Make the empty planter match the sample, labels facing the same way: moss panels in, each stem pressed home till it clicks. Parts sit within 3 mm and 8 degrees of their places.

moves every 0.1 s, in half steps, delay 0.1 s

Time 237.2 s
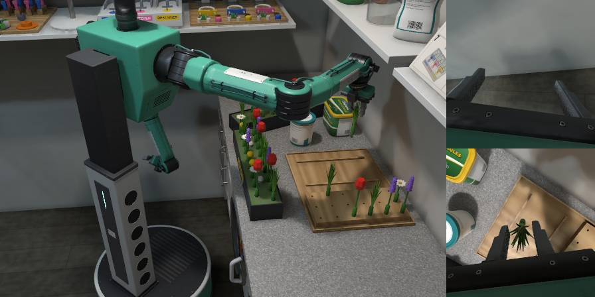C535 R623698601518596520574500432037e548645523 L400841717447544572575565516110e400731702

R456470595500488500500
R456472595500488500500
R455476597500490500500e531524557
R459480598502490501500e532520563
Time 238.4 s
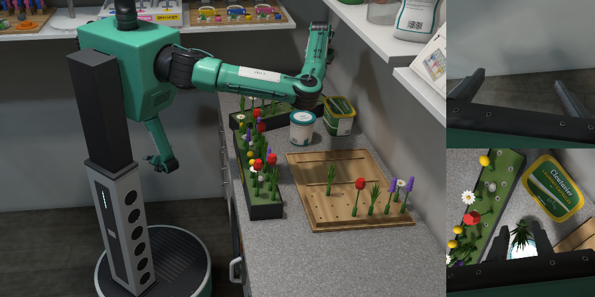C535 R599691668512597523589500453037e566660567 L400841717447544572575565516110e400731702

R474516603501490498500
R473518600501488498500
R475524599501488498500
R477530593500490500500
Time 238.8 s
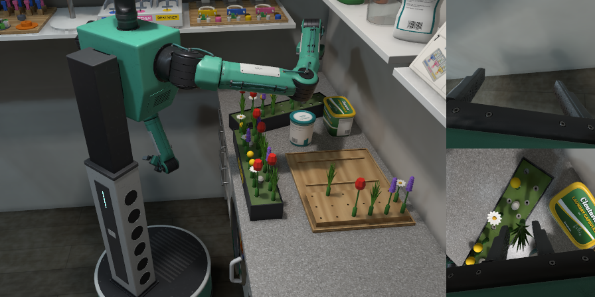C535 R595695691510596524592500461037e566663588 L400841717447544572575565515110e400731702

R482542568502494501500
R489550538502496499500
R494542515
R495526503
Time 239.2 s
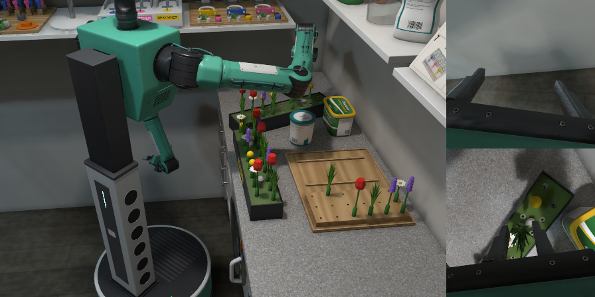C535 R592705705509596525594500466037e564667601 L400841717447545572575565515110e400731702

R496510499
hold
hold
R498510499e500498506
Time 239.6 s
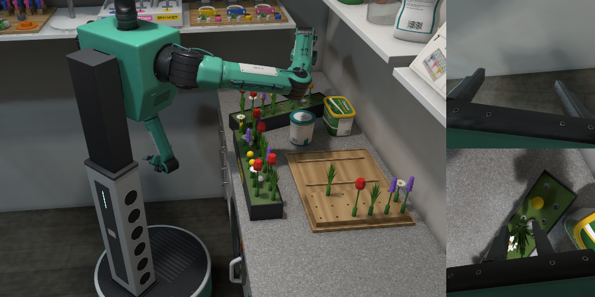C535 R592708705509596525594500466037e563669602 L400841717447544572575565516110e400731702

R498522499
R498522499
R498518499
R496516499
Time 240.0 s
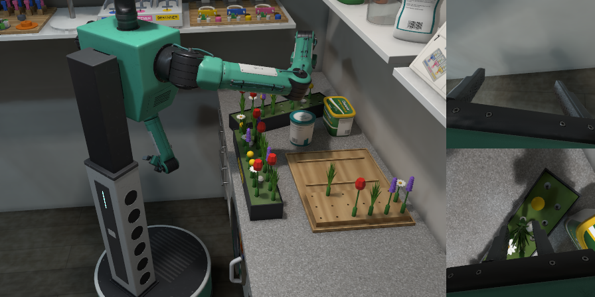C535 R592712705509596525594500466037e563670602 L400841717447544572575565516110e400731702

R496516499
R496520499
R496524499
R496524499
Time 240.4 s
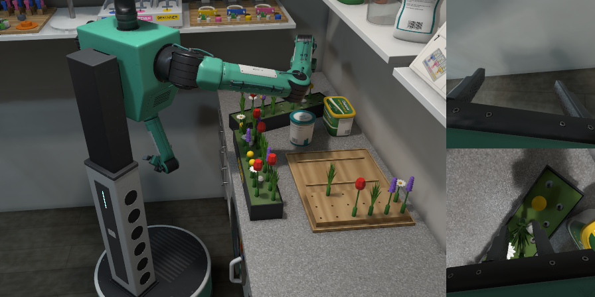C535 R592717705509596525594500466037e563672601 L400841717447544572575565516110e400731702

R496522499
R496520499
hold
hold
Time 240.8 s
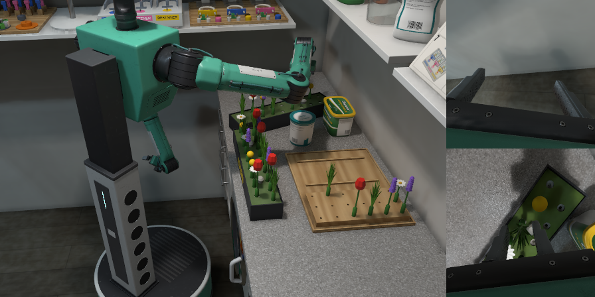C535 R592719705510596526594499466037e562673601 L400841717447544572575564516110e400731702

hold
R497506497
R497496497
R497494497
hold
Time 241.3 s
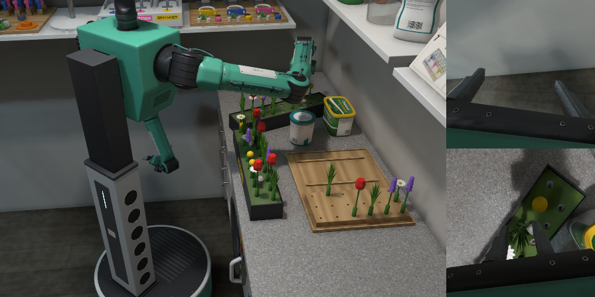C535 R592719705509596525594500466037e562673601 L400841717447544572575565515110e400731702

hold
R497492497500500500510
hold
R496494499
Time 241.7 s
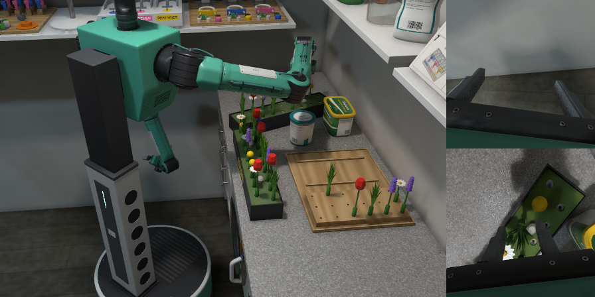C535 R592718705510596525594500466047e562673601 L400841717447544572575565516110e400731702

hold
R498492501
R498478499
R496456499
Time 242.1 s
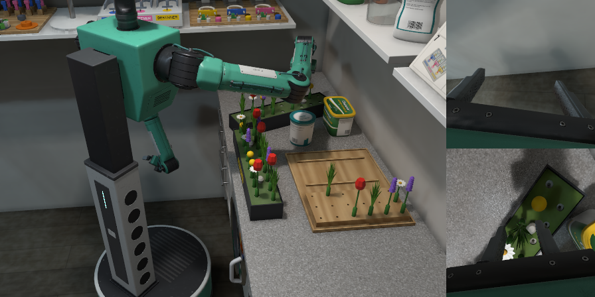C535 R592718705509596525594500466047e562673601 L400841717447544572575565516110e400731702

R496434499
R500424487500502500500
R504430466498506501500e511468482
R510454438498512501500e513476456
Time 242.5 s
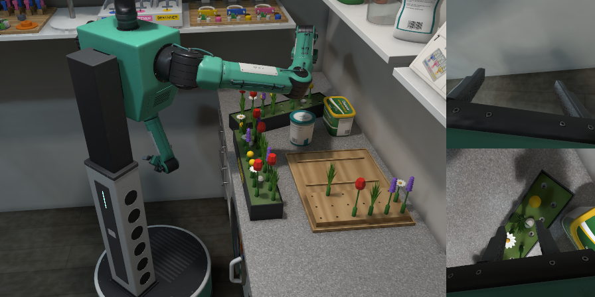C535 R593704703510596525593500464047e564668601 L400841717447544572575565515110e400731702

R515490413498516501500e510496430
R518514397495516503500e507502419
R519520393495518503500
R518518397497518503500
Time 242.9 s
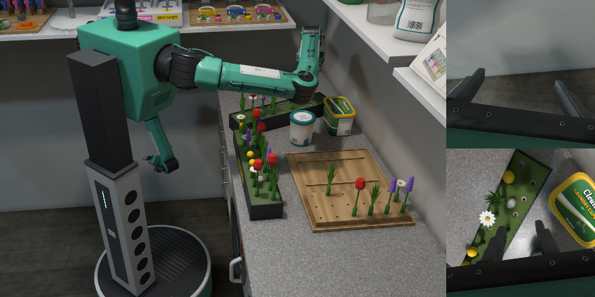C535 R596703683511597521589500454047e566665586 L400841717447544572575565516110e400731702

R516516396495518503500
R518514397495518503500
R519512397496518501500
R519512397496518501500
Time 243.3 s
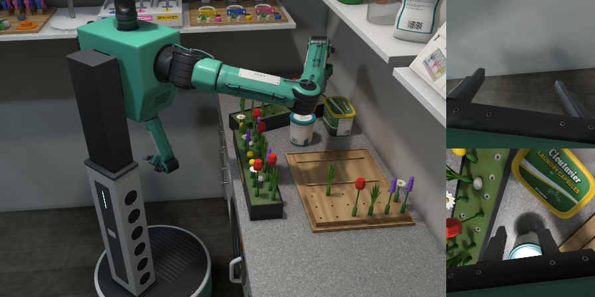C535 R601707660512598517581500442047e565665566 L400841717447544572575565516110e400731703

R518510397497518503500
R519508397497516503485
R520504395497518503500
R521504394497518503500
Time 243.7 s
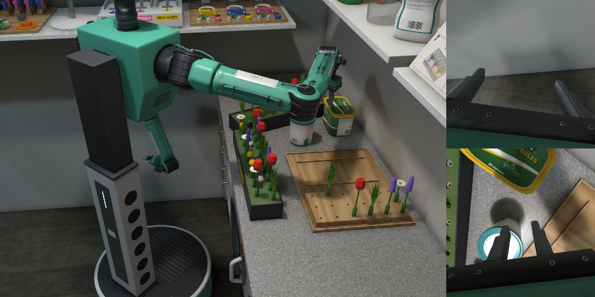C535 R606709637512598513573500431031e561660548 L400841717447544572575565516110e400731702

R522502396497518503500
R521498398496518505500
R521496398498518506500
R524496397499518504500
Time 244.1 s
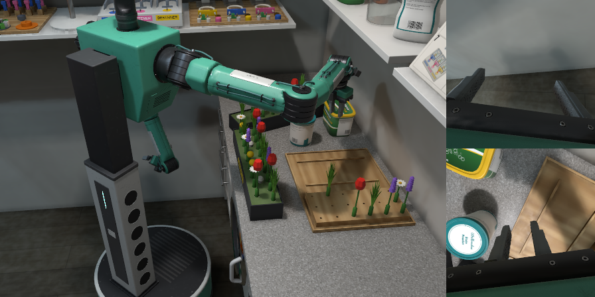C535 R611710614510599510562501422032e555653533 L400841717447544572575565516110e400731702

R524496397497518503500
R521496398497516503500
R524494397497518503500
R524494397497518503500
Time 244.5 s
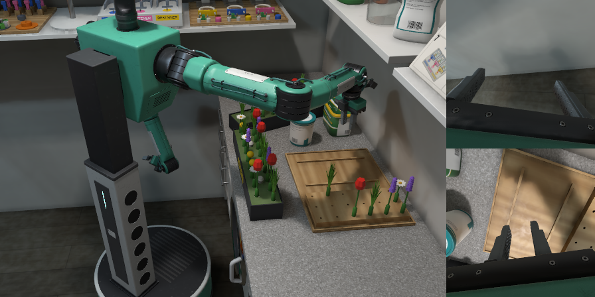C535 R616710594509599507553502415032e548645523 L400841717447544572575565516110e400731702

R524494397497518503500
R522494396497518503500
R522494396497518503500e486488483
R524494397499518504500e487496486
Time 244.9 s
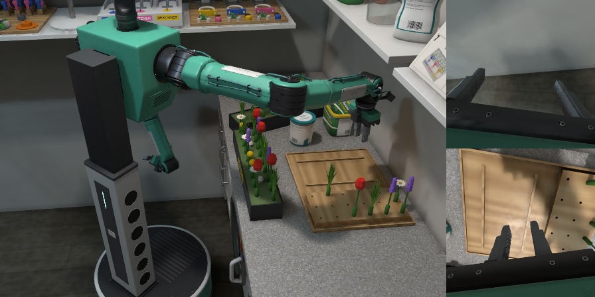C535 R622709571506600505540502408032e543639516 L400841717447544572575565516110e400731702

R524494397499518504500
R522494396497518503500
R521496398497518503500
R523494398497518503500
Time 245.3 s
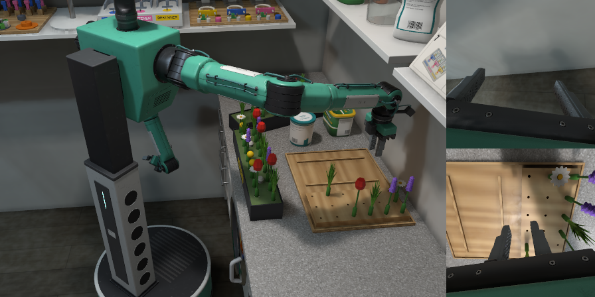C535 R629709545503600503525502403032e541637514 L400841717447544572575565516110e400731702

R523494398497518503500
R520496404497516503500
R515496421498512501500
R511496441498510501500
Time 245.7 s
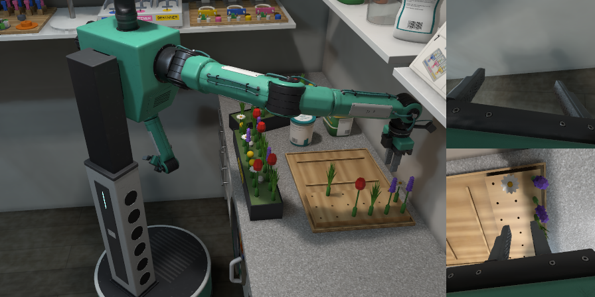C535 R634708526501600501514501401032e542638515 L400841717447544572575565516110e400731702

R505496462498508501500
R502496480
hold
hold
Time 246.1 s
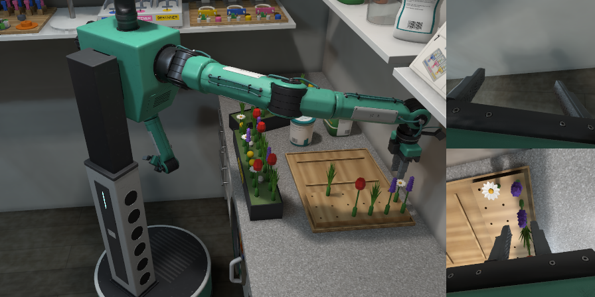C535 R636708517500600500508500400032e544640517 L400841717447544572575565515110e400731702

hold
R496508499
R496522499
R496534499
R496540499
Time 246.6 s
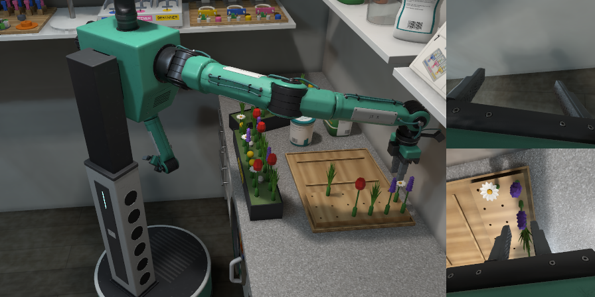C535 R636710516500600500508500400032e544641517 L400841717447544572575565516110e400731702

R496542499
R494542498
R494532498
R496518499
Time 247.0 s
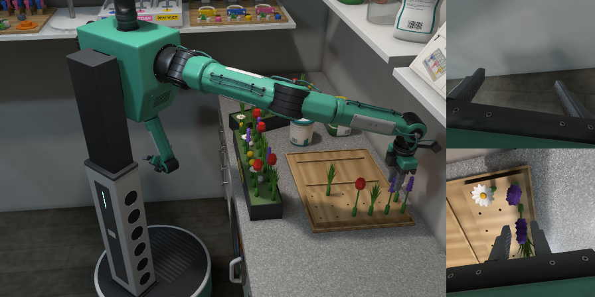C535 R636720516500600500508500400032e545643519 L400841717447544572575565516110e400731702

R496506499
hold
hold
R496496501501500498469
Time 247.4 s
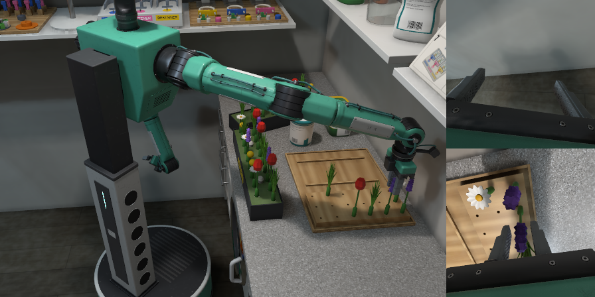C535 R636724516500600500508500400032e546643519 L400841717447544572575565516110e400731702

hold
hold
R498498499
R498496499
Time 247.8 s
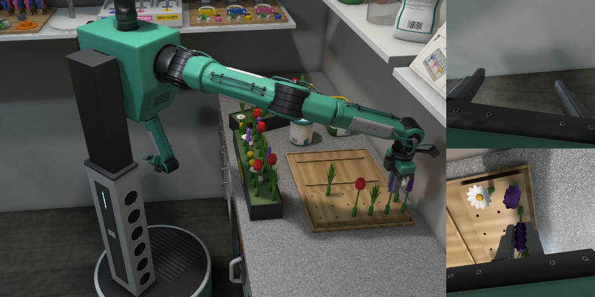C535 R636724516500600500508500400018e546643519 L400841717447544572575565516110e400731702

R498484501
R496470501
R491450508
R488438521
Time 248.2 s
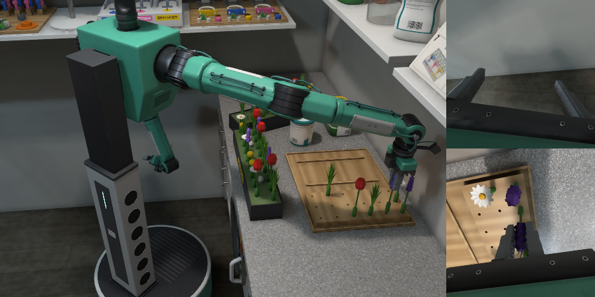C535 R636720516500600500508500400018e545642518 L400841717447544572575565516110e400731702

R478456554
R467482584
R463494598
R463494598
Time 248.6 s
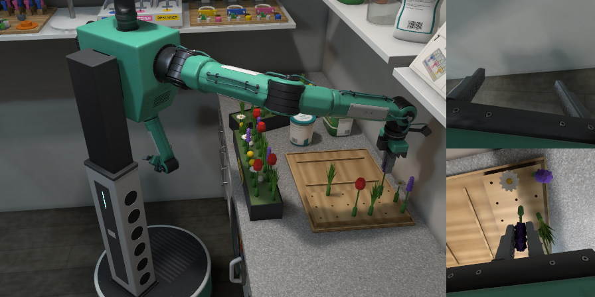C535 R631712530501600500508500400018e541637514 L400841717447544572575565516110e400731702

R463492598
R465488598
R467482599499502502500
R469478599
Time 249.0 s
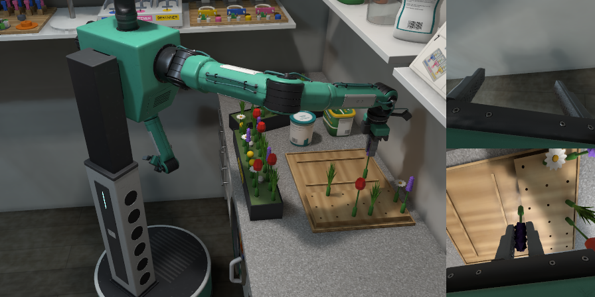C535 R624710552501600500508500400018e540635514 L400841717447544572575565516110e400731702

R472474598500502500500
R474472597502504499500
R475468599502504501500
R476466597500504500500
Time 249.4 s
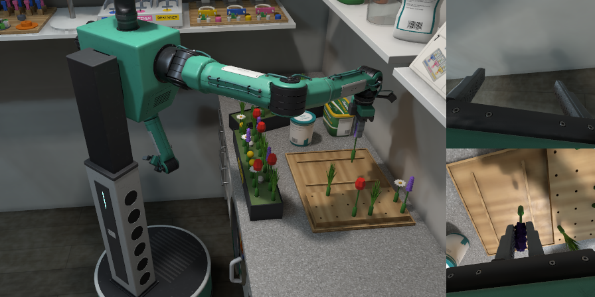C535 R618705574500600500505500400018e544639517 L400841717447544572575565516110e400731702

R476466597
R476466597500502500500
R475466595500504500500
R474464597500504500500e537534559
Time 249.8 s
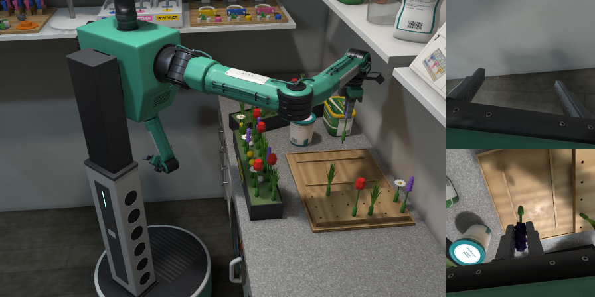C535 R613698596500600500503500400018e550647525 L400841717447544572575565516110e400731702

R475466595500504500500e535530564
R475468599e537528573
R475474599500502500500e533530578
R475476601502504501500e532528584
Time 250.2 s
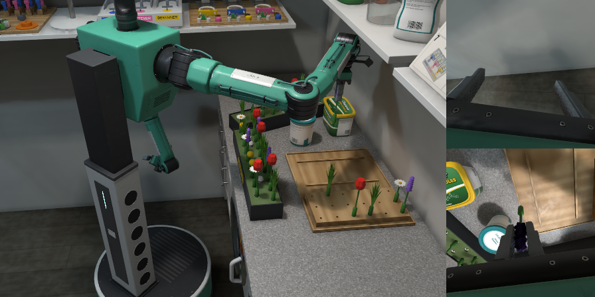C535 R609691617500600499500499400018e558653539 L400841717447544572575565515110e400731702

R473486599500504500500e528520583
R473490600500504500500e524522588
R473494600e520520589
R473502600501504498500
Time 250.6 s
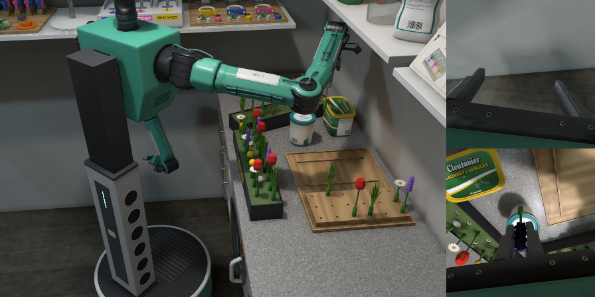C535 R603688640500600500497500400018e564659557 L400841717447544572575565515110e400731702

R473508599501504498500
R471512600
R472520598500504500500
R472524596
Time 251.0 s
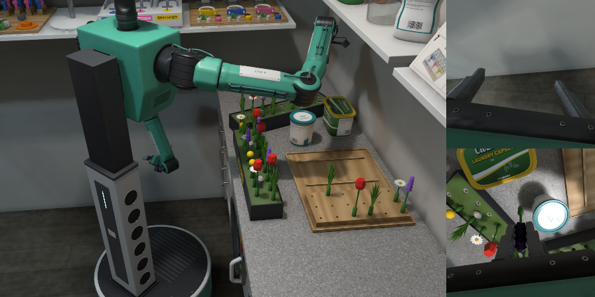C535 R598691662500600499495499400018e567662577 L400841717447544572575565516110e400731703

R472528598502504499500
R473532592
R476536576501502498500
R480536561
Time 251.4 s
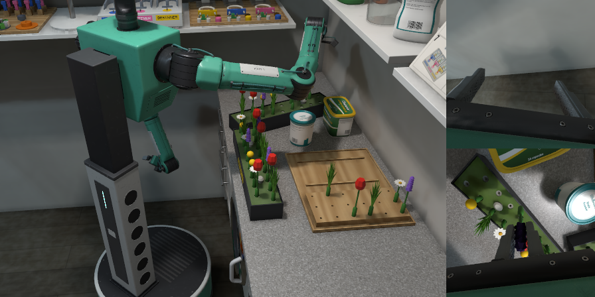C535 R593698683500600500492500400018e565666595 L400841717447544572575565515110e400731702

R487532536500502500500e490508535
R492526512
R496512501
hold
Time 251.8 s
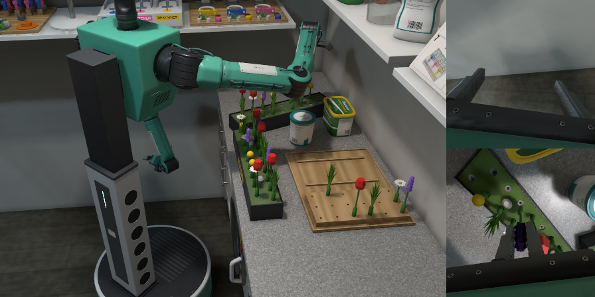C535 R591705690500600499491499400018e563668603 L400841717447544572575565516110e400731702

hold
hold
hold
hold
R497496497
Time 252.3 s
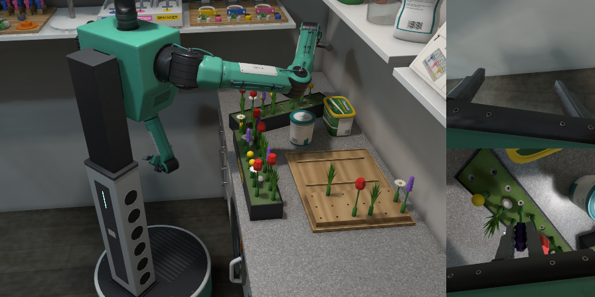C535 R591705690500600499491499400018e563669603 L400841717447544572575565516110e400731702

hold
hold
hold
R498510499
R498522499
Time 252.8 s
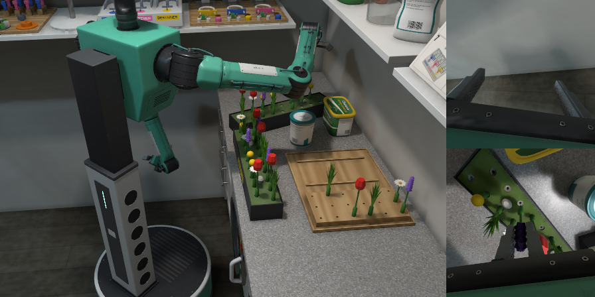C535 R591705690500600500491500400018e563669603 L400841717447544572575565516110e400731702

R498524499
R498520499
R498518499
R496518499
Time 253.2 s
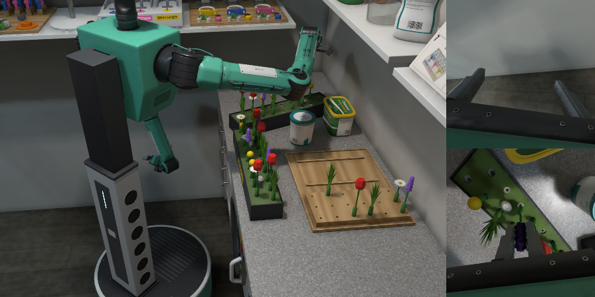C535 R592709690500600499491499400018e563671603 L400841717447544572575565516110e400731702

R496520499
R496524499
R496526499
R496524499
